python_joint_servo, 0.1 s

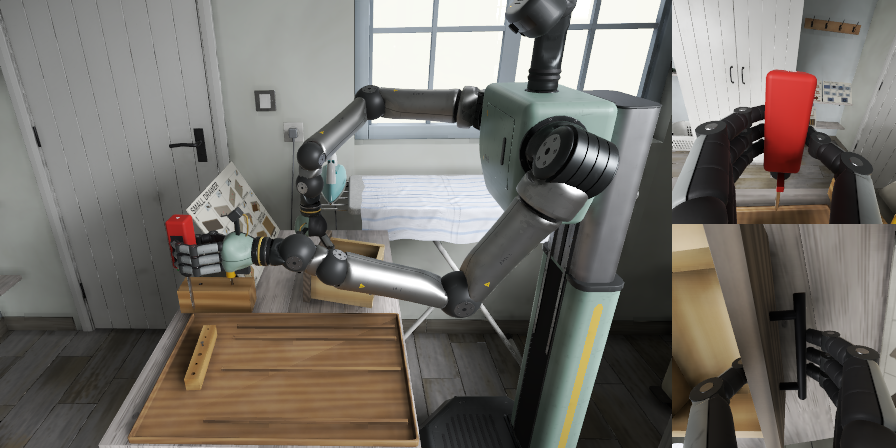R joints 94 23 -114 83 -68 5 162, 583 -145 68, 1 0 -100, 98 -21 1, 47, tips 0 -34 145, 23 31 146, 0 31 147, -23 31 146. L joints 24 -7 6 91 -8 -24 85, 814 197 289, 100 -8 2, -8 -100 1, 35, tips 0 28 145, 23 -25 146, 0 -25 146, -23 -25 146. Torso joints 758. Base. Camera 483 1022 725, 2 -91 -42, -100 -2 -2
right.servo_j([1.635, 0.401, -1.983, 1.442, -1.188, 0.092, 2.834])
right.gripper.move(0.047)
right.move_thumb(0.000, -0.034, 0.145)
right.move_index(0.023, 0.031, 0.146)
right.move_middle(0.000, 0.031, 0.147)
right.move_ring(-0.023, 0.031, 0.146)
left.servo_j([0.413, -0.128, 0.098, 1.589, -0.131, -0.413, 1.478])
left.gripper.move(0.035)
left.move_thumb(0.000, 0.028, 0.145)
left.move_index(0.023, -0.025, 0.146)
left.move_middle(0.000, -0.025, 0.146)
left.move_ring(-0.023, -0.025, 0.146)
torso.move(0.758)
base.move(0.000, 0.000, 0.000)

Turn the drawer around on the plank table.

right.servo_j([1.668, 0.401, -1.962, 1.432, -1.235, 0.157, 2.803])
right.gripper.move(0.033)
right.move_thumb(0.000, 0.003, 0.130)
right.move_index(0.023, 0.010, 0.141)
right.move_middle(0.000, 0.009, 0.141)
right.move_ring(-0.023, 0.011, 0.141)
left.servo_j([0.411, -0.128, 0.098, 1.594, -0.132, -0.415, 1.479])
left.gripper.move(0.021)
left.move_thumb(0.000, -0.008, 0.128)
left.move_index(0.023, -0.006, 0.140)
left.move_middle(0.000, -0.006, 0.140)
left.move_ring(-0.023, -0.004, 0.139)
